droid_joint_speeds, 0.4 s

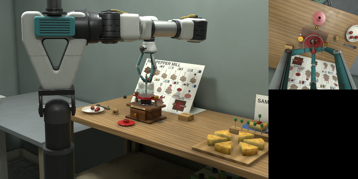R joints 78 81 -77 115 89 -92 12, 461 -474 204, 0 0 -100, 93 36 0, 18, tips 0 -15 199, 14 9 199, -12 8 199. Torso joints 510. Base. Camera -1366 -18 566, 96 -20 -21, -20 -98 1

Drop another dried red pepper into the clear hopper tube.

[0.01, 0.00, 0.00, 0.00, 0.00, -0.01, 0.00, 0.90, 0.000, -0.028, 0.008, 0.037, 0.021, 0.014, -0.034, 0.020, 0.013, 0.000, 0.000, 0.000, 0.000]
